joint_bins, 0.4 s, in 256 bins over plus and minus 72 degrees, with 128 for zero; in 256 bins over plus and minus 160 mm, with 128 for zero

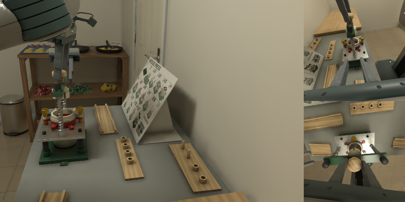R joints 110 19 -86 106 -60 92 -77, 462 -2 1084, -16 5 -98, -25 -97 -1, 46. L joints 93 75 -94 123 136 -52 118, 462 210 1008, -1 -83 -56, -100 1 0, 38. Torso joints 645. Base. Camera 536 -932 1326, 25 90 -35, 97 -25 4

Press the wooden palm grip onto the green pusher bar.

128 128 128 129 128 128 129 82 128 128 128 128 128 128 128 75 128 128 128 128
